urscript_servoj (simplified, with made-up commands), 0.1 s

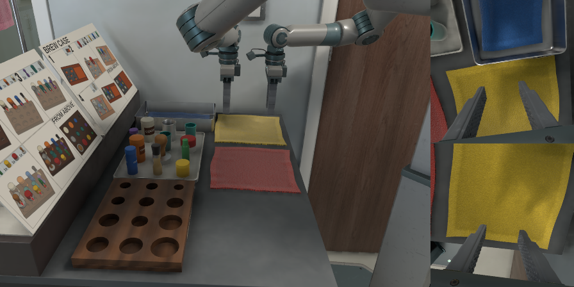R joints 40 19 -73 96 42 -92 22, 493 -49 90, 1 -1 -100, 73 -68 1, 56. L joints 51 17 -79 76 54 -80 -75, 603 68 89, 1 -1 -100, 73 -68 1, 57. Torso joints 945. Base. Camera -319 894 571, 68 -57 -46, -64 -77 1
right: servoj([0.6928, 0.3377, -1.2715, 1.6756, 0.7394, -1.5973, 0.3806])
right: rq_move(144)
left: servoj([0.8972, 0.3007, -1.3714, 1.3319, 0.9466, -1.3917, -1.3013])
left: rq_move(142)
set_torso([0.945])
set_base([0.000, 0.000, 0.0000])

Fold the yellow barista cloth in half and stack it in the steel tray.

right: servoj([0.6748, 0.3561, -1.2679, 1.6683, 0.7427, -1.5680, 0.3639])
left: servoj([0.8884, 0.2787, -1.3801, 1.3025, 0.9398, -1.3843, -1.3073])
set_base([0.000, 0.000, -0.0005])
